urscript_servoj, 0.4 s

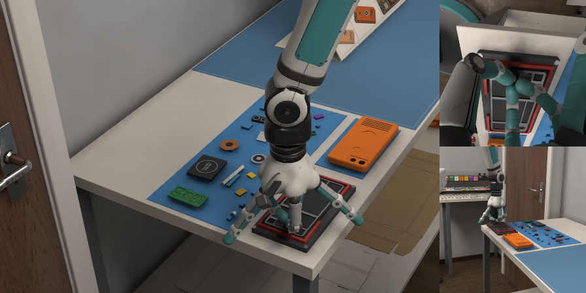R joints -40 48 110 1 22 78, 425 312 28, 0 0 -100, 79 -62 0, 6, tips 0 -11 133, 113 -37 129, 7 8 133, -6 8 133, -113 -37 129. Torso joints 818. Base. Camera -211 1068 874, 60 -57 -57, -72 -69 -6
servoj([-0.7032, 0.8385, 1.9154, 0.0131, 0.3879, 1.3535])
rq_move(246)
set_thumb([0.000, -0.011, 0.133])
set_index([0.113, -0.037, 0.129])
set_middle([0.007, 0.008, 0.133])
set_ring([-0.006, 0.008, 0.133])
set_little([-0.113, -0.037, 0.129])
set_torso([0.818])
set_base([0.000, 0.000, 0.0000])

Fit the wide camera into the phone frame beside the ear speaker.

servoj([-0.7028, 0.8125, 1.9260, 0.0128, 0.4030, 1.3537])
rq_move(249)
set_thumb([0.000, -0.010, 0.133])
set_index([0.113, -0.036, 0.129])
set_middle([0.006, 0.009, 0.132])
set_ring([-0.005, 0.009, 0.133])
set_little([-0.113, -0.037, 0.128])
